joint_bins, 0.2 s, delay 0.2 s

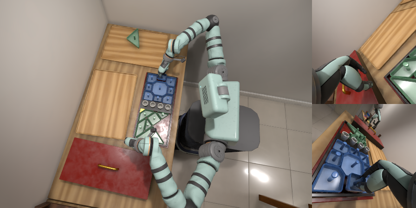R joints 132 101 -92 129 132 -61 12, 472 -196 73, 1 1 -100, 53 85 1, 2, tips 13 29 104, 13 50 105, 6 38 54. L joints 133 93 -85 118 114 -91 84, 557 250 127, 0 0 -100, -100 0 0, 14, tips 12 -21 105, 13 -58 105, 5 -37 62. Torso joints 74. Base. Camera 452 301 978, 3 -31 -95, -98 -18 3

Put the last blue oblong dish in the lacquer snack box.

123 128 126 130 123 134 125 0 128 128 128 128 128 128 128 128 128 128 128 128 128 128 128 128 44 128 128 128 128 128 128 128 128 128 128 128 128 128
